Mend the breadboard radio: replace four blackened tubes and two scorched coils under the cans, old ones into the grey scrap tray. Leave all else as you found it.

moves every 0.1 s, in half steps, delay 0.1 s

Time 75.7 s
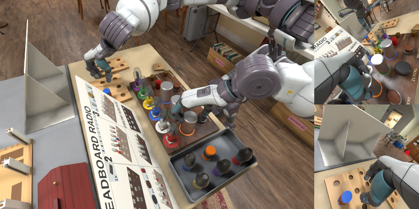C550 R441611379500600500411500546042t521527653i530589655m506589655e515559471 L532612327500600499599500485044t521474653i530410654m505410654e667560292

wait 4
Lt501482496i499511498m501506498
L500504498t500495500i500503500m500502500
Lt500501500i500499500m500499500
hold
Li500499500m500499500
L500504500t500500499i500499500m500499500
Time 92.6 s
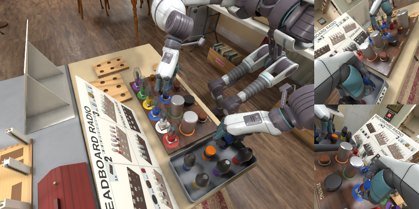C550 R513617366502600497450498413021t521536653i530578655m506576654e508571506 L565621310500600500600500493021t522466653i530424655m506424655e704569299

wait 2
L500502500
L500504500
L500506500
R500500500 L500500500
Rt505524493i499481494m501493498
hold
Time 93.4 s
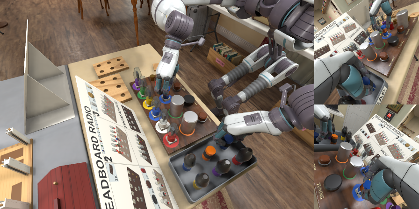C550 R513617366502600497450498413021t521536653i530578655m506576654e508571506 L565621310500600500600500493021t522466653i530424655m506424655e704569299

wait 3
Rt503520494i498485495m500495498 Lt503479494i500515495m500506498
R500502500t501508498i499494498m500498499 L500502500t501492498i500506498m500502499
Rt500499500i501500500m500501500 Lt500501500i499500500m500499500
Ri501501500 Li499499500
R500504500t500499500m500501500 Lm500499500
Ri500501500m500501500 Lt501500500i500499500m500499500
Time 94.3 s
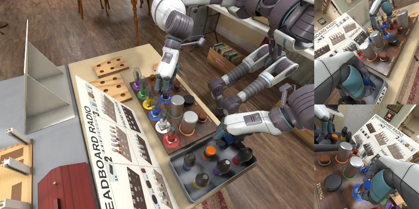C550 R513617366502600497450498413024t522534653i531579655m506578654e508571506 L565621310500600500600500493024t522468653i530423656m506423655e704569299

Rt500498500i500502500m500503500 Lt500502500i500497500m500497500
R500496500t500494500i499508500m500509500 L500498500t500506499i500492499m500492499
R500472500t500490500i499510499m500512500 L500472500t500509500i500487499m500489500
R500442500t500494500i499507499m500508500 L497442503t500506500i500491499
R496416509t500499500e500454506 L486424526500502500500t500502500m500496500
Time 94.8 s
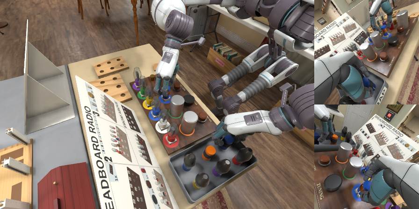C550 R513615366502600497450499413038t521528653i530586655m506586654e508570506 L565619310500600500600500493037t522473653i530415655m506415654e704569299

R493406522e501444518 L472424552t500498500
R484408543 L459442574500504500500t500497500
R478418559i500499500 L450462589500506498500i500501500
R473436575502500500500 L448476596500506498500
R472448585e507472579 L448484596500506500500
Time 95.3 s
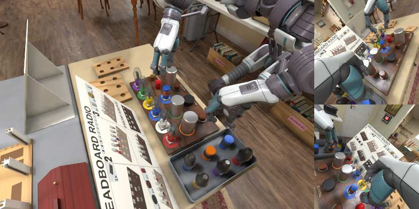C550 R510592375501600497450498413042t522527653i530589654m506589654e508558513 L556602325500600500600500490042t522473653i530411654m506411654e691564295

R470462592502500500500 L448492598e417474490
R467468597502500501500 L448494598500506502500e412470493
R467478599 L448496598500506500500e404468497
R465486599504500499500 L448500598500506500500
R465490598 L448500596500506500500
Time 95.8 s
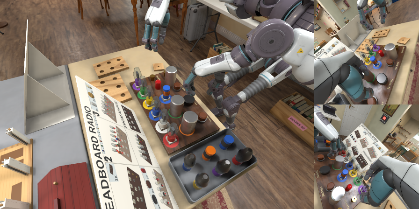C550 R501581400500600498450498413041t522527653i530588654m506589654e511554537 L542600352500600499599499485041t522473653i530412654m506411654e667557292

R468492593 L448502596502506500500
R477498574502500500500e522502563 L448502598500506502500e395472516
R484498549 L450504597500506502500e398472521
R492498525 L449506593e397480526
L452510588502504500500e399486532
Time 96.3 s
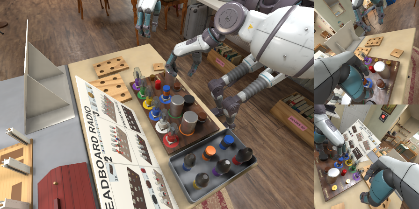C550 R494579422500600499451499413041t522527653i530588654m506589654e516556556 L527600379500600499598500480041t522473653i530412654m506411654e638550296

L462512571500504502500e422488528
L475514548500504502500
L489508521
hold
L502500500
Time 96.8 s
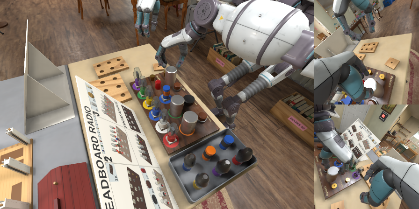C550 R493580423500600500451500413041t521527653i530588654m506589654e517556557 L517603395501600500597499477041t522473653i530412654m506411654e619547302

hold
hold
hold
R498498500
hold
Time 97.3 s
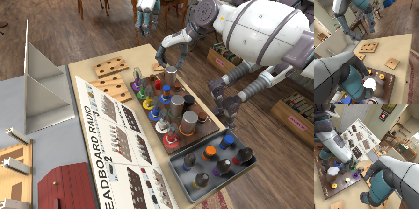C550 R493580423500600500451500413041t522527653i530588654m506589654e517556557 L518603395500600500597500477041t522473653i530412654m506411654e619548302

hold
hold
Lt500504500i500496500m500496500
Lt500507500i500492500m500492500
L500502500t500510500i500489500m500490500
L500504500t500508500
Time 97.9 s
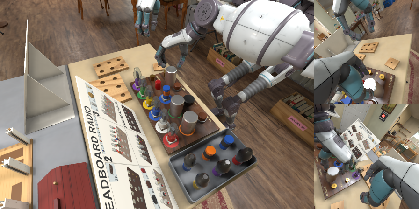C550 R493579423500600500451500413041t522527653i530588654m506589654e517556557 L518603395500600500597500477051t522477653i530406654m506406654e619548302

Lm500496500
L500504498
L500518498
L501534498
L501540498
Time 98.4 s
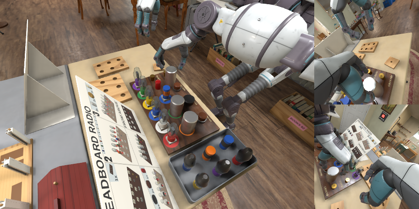C550 R493579423500600500451500413041t522527653i530588654m506589654e517556557 L518606395500600500597500477063t522483653i530400654m506400654e619549301

L500534498
L500520500
hold
hold
hold
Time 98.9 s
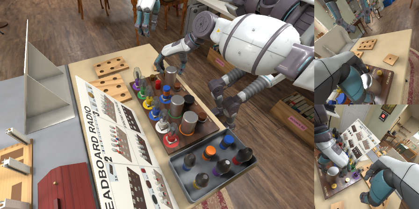C550 R493579423500600500451500413041t522527653i530588654m506589654e517556557 L518612395500600500597500477063t522484653i530400654m506400654e619553301

L500500500t500495500i500503500m500503500
L500502500t500494500i500505500m500505500
Lt500494500
Lt500496500i500505500m500505500
Lt500496500i500505500m500505500
Li500505500m500505500
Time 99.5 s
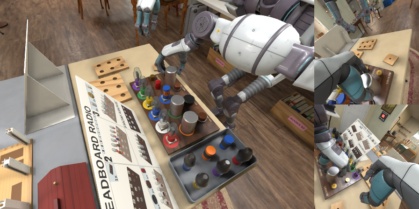C550 R493579423500600500451500413041t521527653i530588654m506589654e517556557 L518612395500600500597500477050t522477653i530406654m506406654e619553301

Lt500501500i500505500m500505500
Lt500495500i500502500m500501500
Lt501485498i500507499m500503499
L500496500t502474494i500512497m500505498
L500476500t502474494i500515497m500507498e500484500
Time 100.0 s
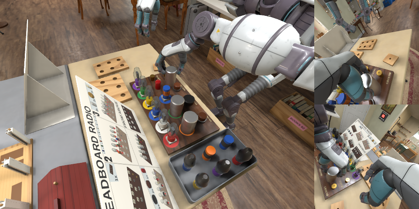C550 R493579423500600500451500413041t522527653i530588654m506589654e517556557 L518612395500600500597500477046t522476653i530409655m506409654e619553301

L500450498t502473493i500518496m500510497e505472503
L497426495t501475494m501511497e509462502
L497414486
L492416467
L486434444
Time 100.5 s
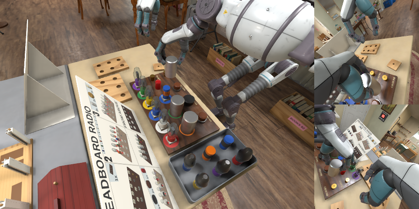C550 R493579423500600500451500413041t522527653i530588654m506589654e517556557 L517595393500600500597500476044t522474653i530410655m506409654e621546301

L481460422
L478486413e538504486
L478512413
L481530426
L489560455
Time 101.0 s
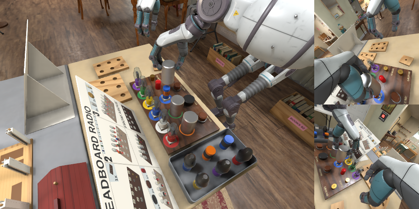C550 R493579423500600500451500413041t521527653i530588654m506589654e517556557 L512590371500600500597500476044t522474653i530410655m506409654e630546298

L497578486
L502568500e503520497
L502546501
L500522502
hold
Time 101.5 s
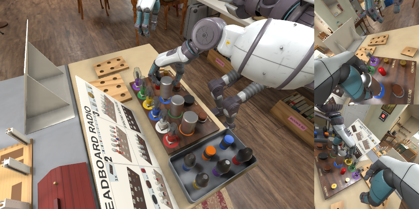C550 R493579423500600500451500413041t521527653i530588654m506589654e517556557 L512605367500600500597500477044t522474653i530410655m506409654e632553297

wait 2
L502502500t503474494
L504506499500500502500
L502510500501500504500
L501512498
L500512498
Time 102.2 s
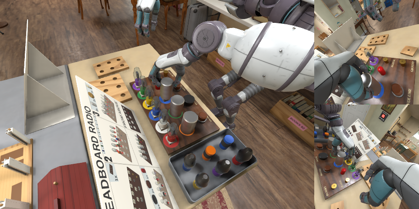C550 R493579423500600500451500413041t522527653i530588654m506589654e517556557 L512607367499600500597501477044t522474653i530410655m506409654e633554296

L500512500
L500510502
L500510500
L500510500
L500512500
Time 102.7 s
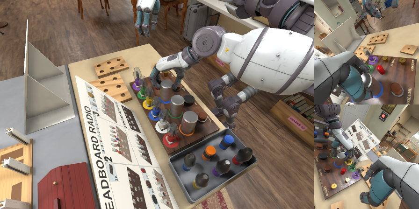C550 R493579423500600500451500413041t522527653i530588654m506589654e517556557 L512610367499600500597502477044t522474653i530410655m506409654e633555296

L500512500
L502510500
L500508500
L500510500
L500512500
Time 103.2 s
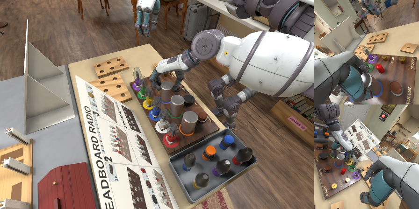C550 R493579423500600500451500413041t522527653i530588654m506589654e517556557 L512612367498600500597502477044t522474653i530410655m506409654e633556296

L500514500
L500500500
hold
hold
L500502500
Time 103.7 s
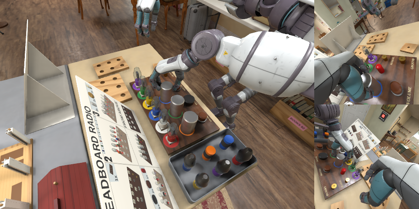C550 R493579423500600500451500413041t521527653i530588654m506589654e517556557 L512612367499600500597501477044t522474653i530410655m506409654e633557296

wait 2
Lt501483497i499511498m500507499
L500504500t500496500i500503500m500502500
Lt500501500i500499500m500499500
hold
Li500499500m500499500
Lt500500499i500499500m500499500
Lt500503500i500496500m500496500
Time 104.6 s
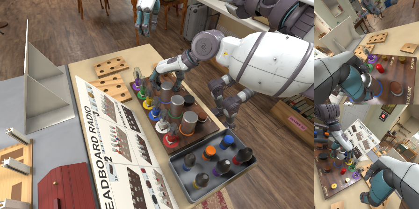C550 R493579423500600500451500413041t522527653i530588654m506589654e517556557 L512613367499600500597501477049t522477653i530408655m506407655e633557296

L500498500t500508500i500492500m500492500
L500478500t499509500
L500454500t499505500m500496500
L500432498i499499500
L500416498t500499500e501468504
Re500498498 L502412493t500499500e503462503
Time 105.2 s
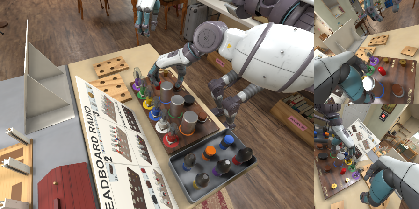C550 R493579423500600500451500413041t522527653i530588654m506589654e517556557 L512604367498600500597502477064t522485653i530400655m506400655e633554296

L507412488e505466505
L513420478e516476500
L518430467
L520456466
L518482473
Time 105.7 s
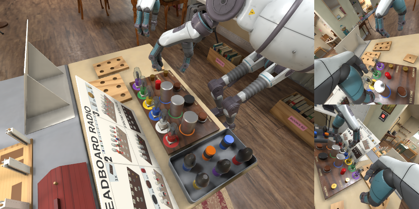C550 R493579423500600500451500413041t521527653i530588654m506589654e517556557 L515581362498600500597502476063t522484653i530400655m506400655e637547296

L508496483
hold
hold
hold
hold
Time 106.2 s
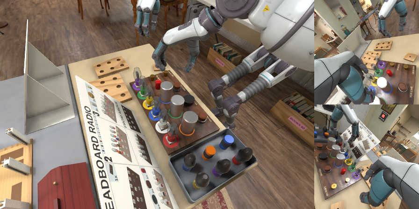C550 R493579423500600500451500413041t522527653i530588654m506589654e517556557 L517579359498600500597502476063t522484653i530400655m506400655e641547296

hold
hold
hold
hold
hold
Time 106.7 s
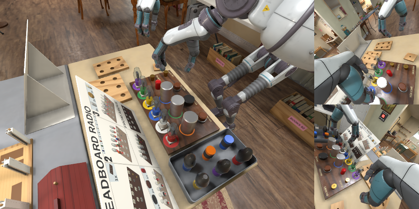C550 R493579423500600500451500413041t522527653i530588654m506589654e517556557 L517579359499600500597502476063t522484653i530400655m506400655e641547296

hold
hold
hold
hold
hold
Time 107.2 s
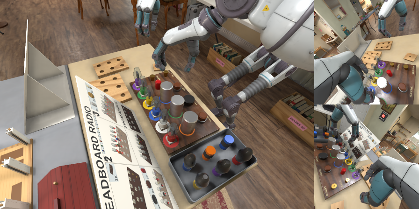C550 R493579423500600500451500413041t522527653i530588654m506589654e517556557 L517579359499600500597502476063t522484653i530400655m506400655e641547296

done
